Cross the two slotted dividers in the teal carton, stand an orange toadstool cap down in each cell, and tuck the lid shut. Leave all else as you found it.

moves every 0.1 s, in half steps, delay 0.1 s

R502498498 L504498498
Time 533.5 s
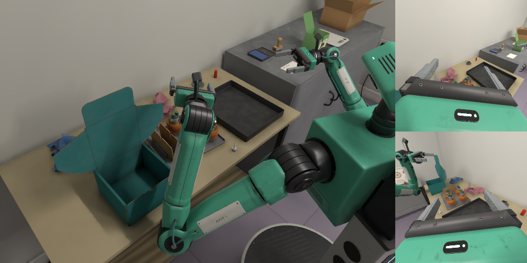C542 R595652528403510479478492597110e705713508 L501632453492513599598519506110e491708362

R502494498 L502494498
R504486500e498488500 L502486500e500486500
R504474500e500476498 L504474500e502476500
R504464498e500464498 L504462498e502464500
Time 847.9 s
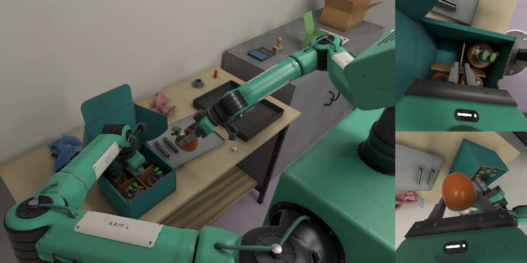C542 R494679435427568493486476404075e614612477 L460700417521596520572499430014e435621316

L526434486494470491500
L528428486493466490500e496462490
L527434490492466489503
L525446497492466489500
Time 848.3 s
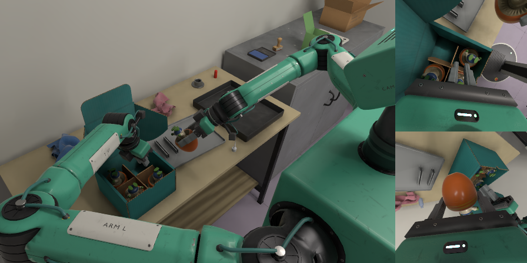C542 R494679435427568493486476404075e614612477 L465685415522595521586491450017e433613313

L523456503492466489503
L521458507492466489500
L523460509492466489504
L521462507492466489500
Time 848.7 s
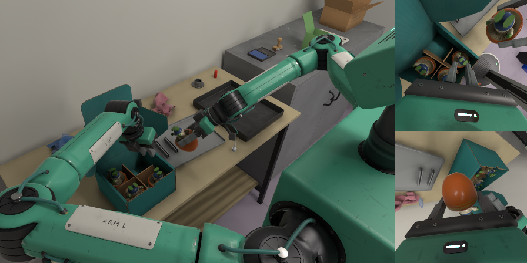C542 R494679435427568493486476404075e614612477 L470676416525595521595481475024e434610315

L521462507493466490503
L523462509493466490500
L523460509492466489503
L521460510492466489500e506472514
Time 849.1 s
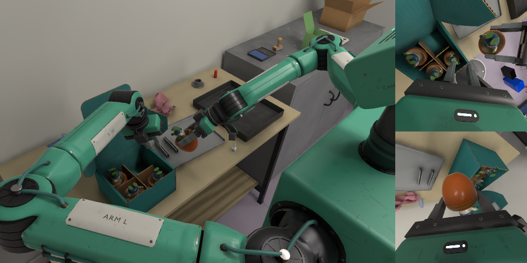C542 R494679435427568493486476404075e614612477 L474668418526594522596473502030e434606316

L521464510493466490504e507474518
L523468511493464490500
L524474516492466489504
L528480520492466489500
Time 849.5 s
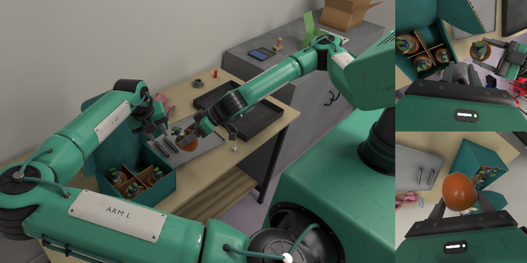C542 R494679435427568493486476404075e614612477 L479662421527593523590466529038e435601319

L531486528493466490504
L534494534492466491500
L535500536490466490505
L535502538492466489500
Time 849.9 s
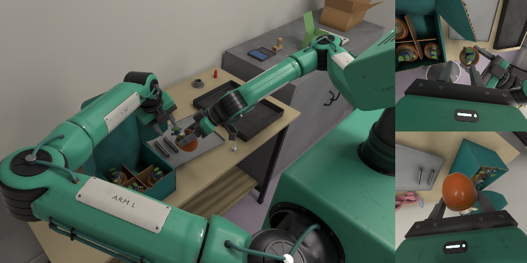C542 R494679435427568493486476404075e614612477 L486661428528593524576463554047e438599327

L527502530496472493500
L514500511
hold
L500498497501500499500
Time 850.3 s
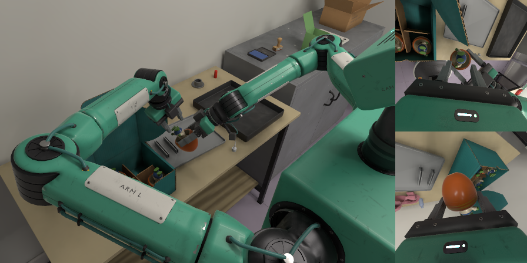C542 R494679435427568493486476404075e614612477 L489661433527593526568462563047e440598331

L500498497
hold
hold
L504508501496500496500
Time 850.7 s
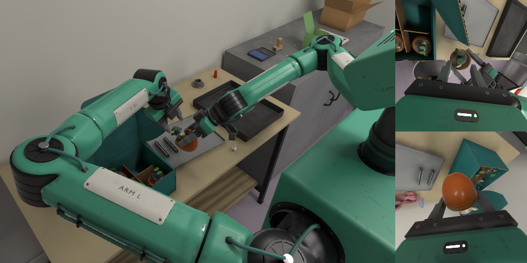C542 R494679435427568493486476404075e614612477 L489661433528592526567462563047e440598331

L506518506493498493500
L506524509492498491500
L506524506493498490500
L506522506496498493500
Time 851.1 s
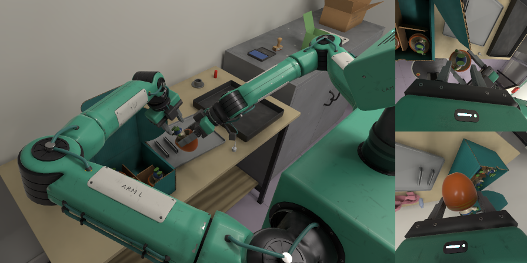C542 R494679435427568493486476404075e614612477 L490666434534592521564461567047e441603335

L507518504497500497500
L508518503499500499500
L508518503
L508518503
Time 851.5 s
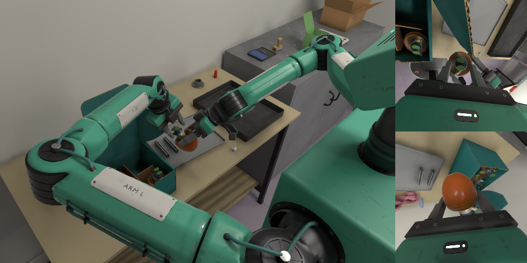C542 R494679435427568493486476404075e614612477 L492670436535591520563461567047e441606337

L508518503
L507518501
L507516501
L506510500
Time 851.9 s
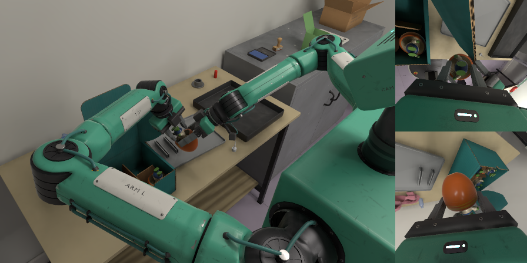C542 R494679435427568493486476404075e614612477 L493675437536591520563461567047e442608338

hold
hold
hold
L503500497500500500496
L503502497
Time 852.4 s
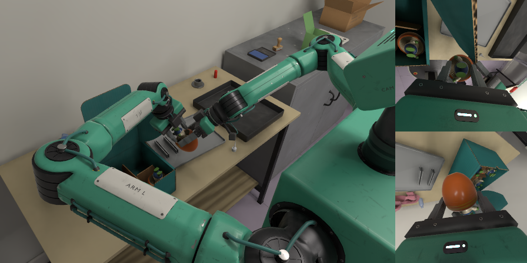C542 R494679435427568493486476404075e614612477 L494675437535591520563461567043e442608339

L503502497500500500496
hold
hold
L501498499500500500496
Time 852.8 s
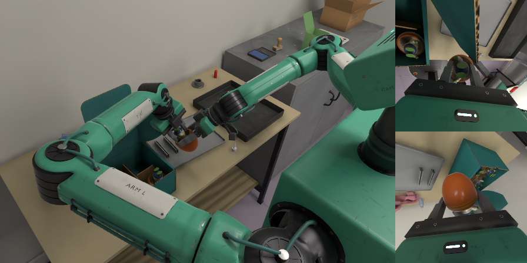C542 R494679435427568493486476404075e614612477 L494676436536591520563461567039e442608339

hold
L501498499500500500496
hold
L500498497500500500496
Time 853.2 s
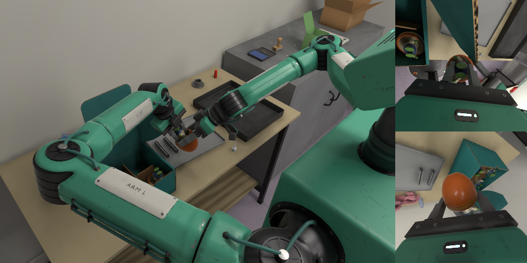C542 R494679435427568493486476404075e614612477 L494676437536591520563461567031e442608339

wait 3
L500498497500500500492
hold
hold
R501498499500500500515
hold
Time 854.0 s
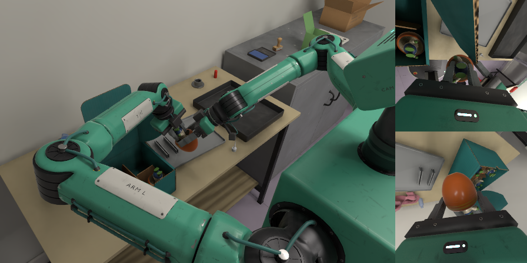C542 R494679435427568493486476404075e614612477 L494676437536591520563461567030e442608339

hold
hold
R508490497
R524478499
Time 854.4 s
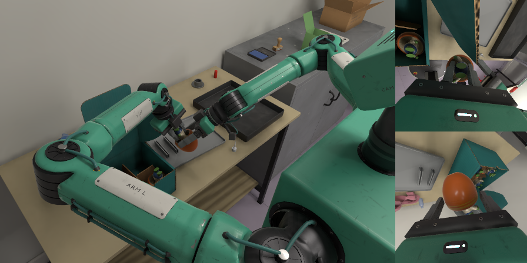C542 R494679435427568493486476404090e615612477 L494676437536591520563461567030e442608339

R534468500
R537466500
R535466502
R535468504e537468500
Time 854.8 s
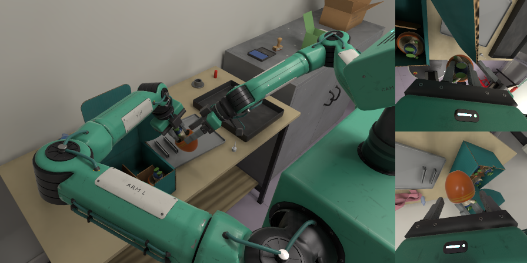C542 R501672435427568493486476404090e623607477 L494676437536591520563461567030e442608339

R542470512500498500485
R552470519
R561470527500500500484 L503498497
R564468530
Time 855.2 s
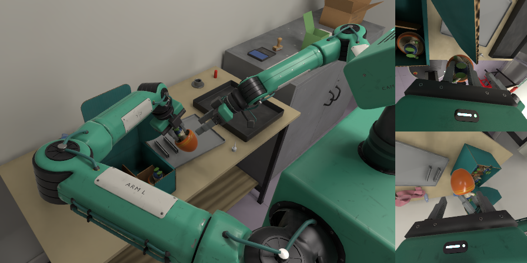C542 R511666439427568493487476404065e637601476 L494676437536591520563461567030e442608339

R551474523
R524488510
hold
hold
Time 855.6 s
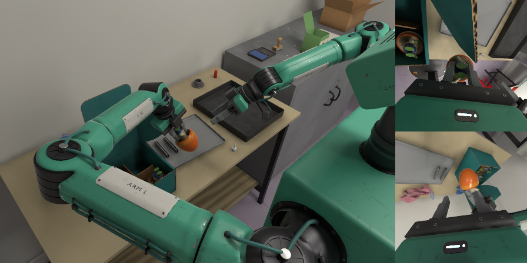C542 R520662444426567493487475404060e646599475 L494676437536591520563461567030e442608339

hold
hold
hold
R501498496
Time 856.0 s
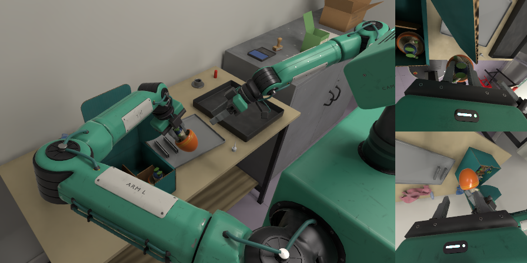C542 R520662444427568493487475404060e645599475 L494676437536591520563461567030e442608339

hold
hold
hold
L489494486500492511500
L475490474500484523500
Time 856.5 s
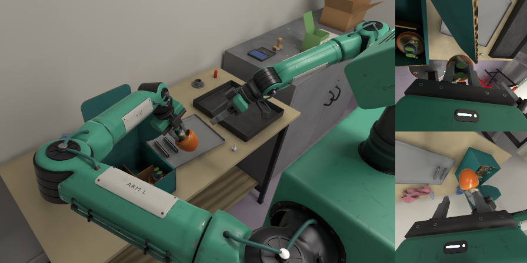C542 R520662444427568493487475404060e646599475 L494676436535592520563462568030e442606338

L469486469500480528500
L468488467498478527500
L468488470498480527500
L466490474498480527500e510452501
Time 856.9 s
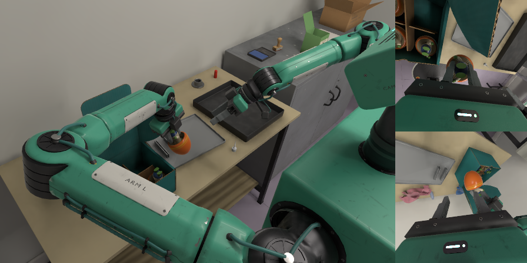C542 R520662443427568493487476404060e646599475 L486674430512596524558474577030e442596335

R500498497 L462490479498480527500
L458492480498480527500
L451494484497480528500
L446496488498480527500
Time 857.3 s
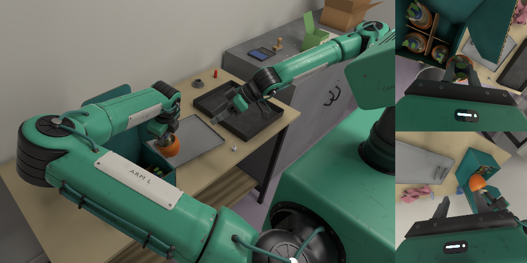C542 R520662444427568493487475404060e646599475 L477672426489597523550486586030e444587335

L445498493498480527500
L445502496498480527500
L449508500500482525500
L455516503500486520500
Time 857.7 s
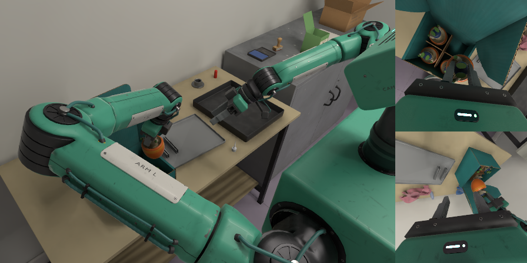C542 R520662444427568493487476404060e645599475 L465673426466592519538495592030e446584338

L462524507500490514500
L469530511
L473536513501498504500
L479536513501498504500e507524524
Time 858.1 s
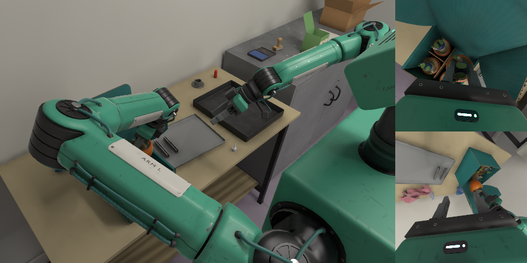C542 R520662444427568493487475404060e645599475 L457679428457589516533499594030e447589342

L490520507500498503500
L499504501
hold
hold
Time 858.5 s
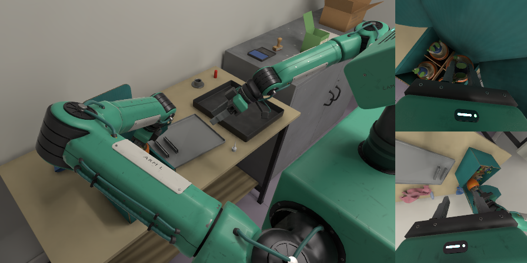C542 R520662444427568493487475404060e645599475 L455683430456588516532499595030e448590344

hold
hold
L497514497
L493528496
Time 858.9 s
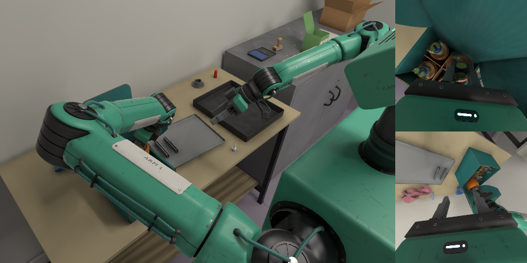C542 R520662444427568493487475404060e645599475 L455684430456588516532499595030e448591345

L492534497
L493534499
L497534497
L499534496
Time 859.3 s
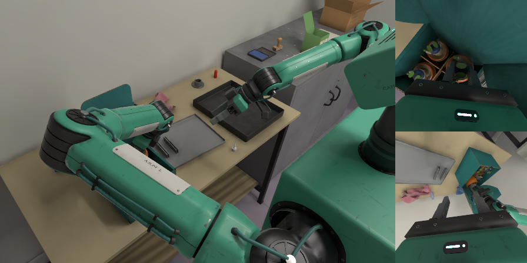C542 R520662444427568493487475404060e645599475 L453692430456588516532499595030e447596346

L497534497
L497532497
L500528497e504518510
L500522497e506514511
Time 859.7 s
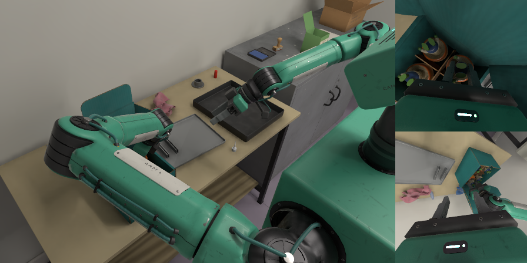C542 R520662444427568493487475404060e646599475 L453700430456588516532499595030e448600347

Re494492500 L500518497e503514508
L501516496
L501510496
hold
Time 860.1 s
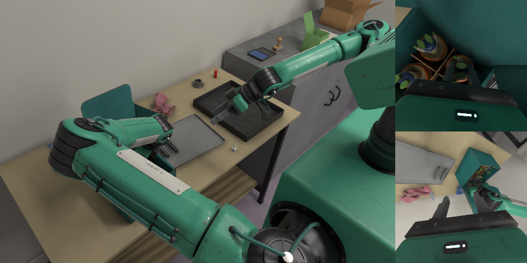C542 R520662444427568493487476404060e645598474 L453703430456588516532499595030e448603348

hold
hold
L499500496501502499500
L499504496
L500506494
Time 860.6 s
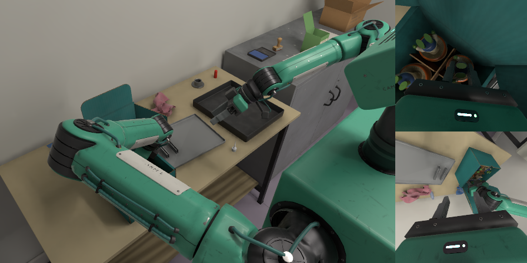C542 R520662444427568493487475404060e645598474 L453704429457588517533498594030e448603348

L501506493
L501506493
L500504494
L500502494
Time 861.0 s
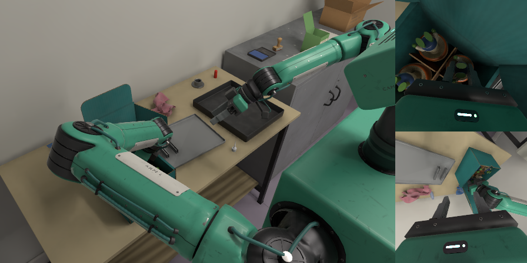C542 R520662444427568493487475404060e645598474 L453706429457588517533498594030e447604347

L501502496
hold
hold
L500498497
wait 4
L500500497
hold
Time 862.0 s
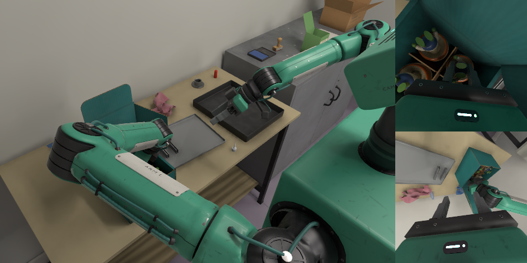C542 R520662444427568493487475404060e645598474 L453706428457588517533498594030e447604347

L500500497
hold
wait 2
L500500497
hold
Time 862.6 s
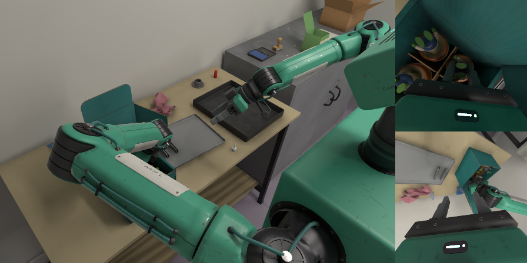C542 R520662444427568493487475404060e645598474 L453707428457588517533498594030e447605347

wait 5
L500500497
hold
hold
L500500497499500499509
hold
hold
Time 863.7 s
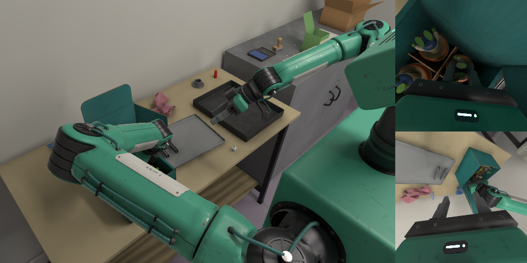C542 R520662444427568493487475404060e645598474 L453707428457589516533498594031e447605347

hold
hold
L500500497500500500510
L500500497500500500503
L499498499501500501497
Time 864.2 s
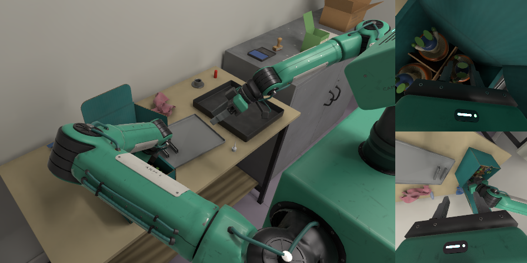C542 R520662444427568493487475404060e645598474 L453707428457589516533499594041e447605347

hold
L500498497500500500504
hold
hold
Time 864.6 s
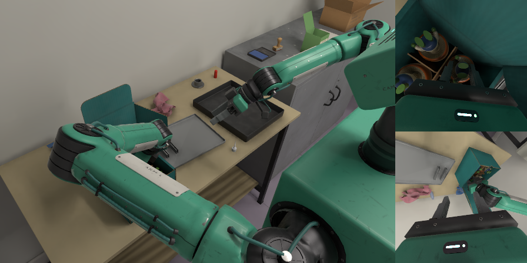C542 R520662443427568493487476404060e645598474 L453707428457589516533499594039e447605347

hold
L500498497501500499504
hold
hold
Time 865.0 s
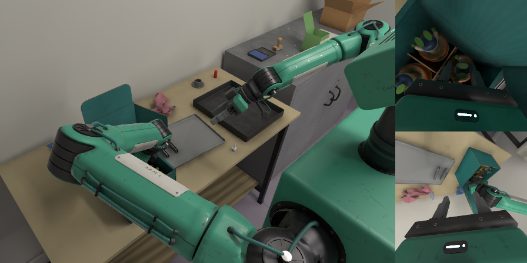C542 R520662444427568493487475404060e645598474 L453707428457589517533498594043e447605347

hold
R496496501492512500500 L504492499
R492494503482526499497 L507484499
R492494503476530498500 L507482499
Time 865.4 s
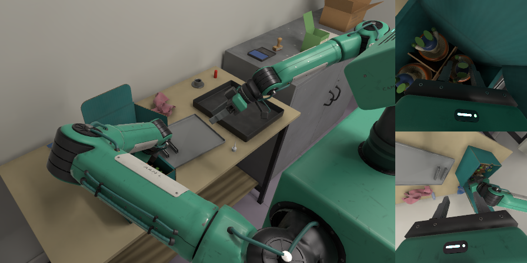C542 R519662444427568495478469408057e645599475 L453706428457589517533498594043e447604347

R489492503477530500500 L507482496
R489494503477530500500 L509476494
R489494503479528498500 L511470494
R490494504479528498500 L511466492500502500500e503476500
